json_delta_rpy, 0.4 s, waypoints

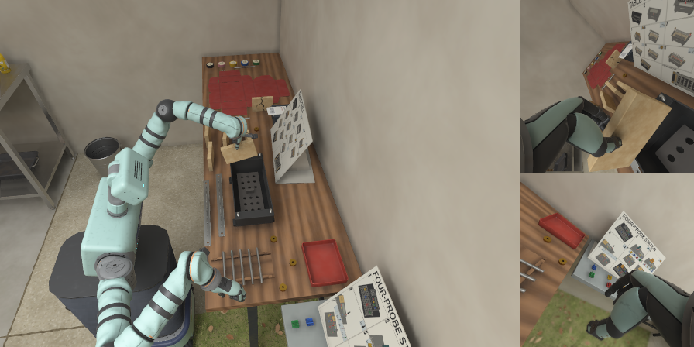R 491 -352 1051, 0 0 -100, 94 -34 0, 31, tips 13 9 104, 13 69 105, 5 37 62. L 556 312 1085, -5 0 -100, 2 -100 0, 15, tips 13 -25 104, 18 -52 106, 3 -53 105. Base. Camera 523 -783 2026, 9 69 -72, 99 -13 0

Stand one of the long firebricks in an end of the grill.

{"right": {"position": {"x": -0.2, "y": -0.3, "z": 0.0}, "thumb": {"thumb_x": 0.0, "thumb_y": 0.1, "thumb_z": 0.0}, "index": {"index_x": 0.0, "index_y": -0.2, "index_z": 0.0}, "middle": {"middle_x": 0.0, "middle_y": 0.3, "middle_z": -0.8}}, "left": {"position": {"x": -11.1, "y": -0.7, "z": -8.7}, "rotation": {"roll": -0.1, "pitch": 0.2, "yaw": 0.1}, "grip": 0.00, "thumb": {"thumb_x": 2.0, "thumb_y": -22.0, "thumb_z": -8.0}, "index": {"index_x": -0.4, "index_y": 15.9, "index_z": -6.1}, "middle": {"middle_x": 0.5, "middle_y": 6.5, "middle_z": -2.5}}, "base": {"forward": 0.0, "left": -0.1, "turn_left": 0.0}}
